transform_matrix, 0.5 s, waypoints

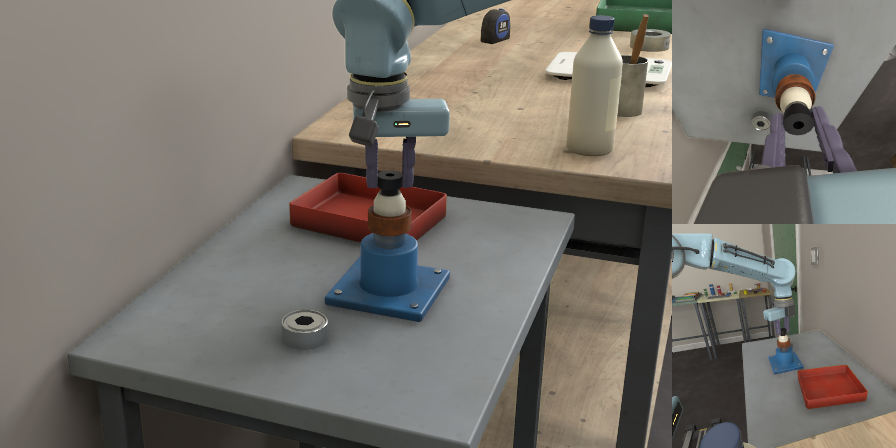R 622 205 150, 1 -1 -100, -92 -39 0, 28. Camera 262 1191 555, 35 -84 -41, -92 -38 -1
matrix: 0.393 -0.919 0.007 0.622 -0.919 -0.393 -0.006 0.205 0.008 -0.005 -1.000 0.150; gripper: 0.028

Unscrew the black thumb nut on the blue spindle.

matrix: 0.996 -0.093 0.002 0.610 -0.093 -0.996 -0.011 0.214 0.003 0.011 -1.000 0.149; gripper: 0.000
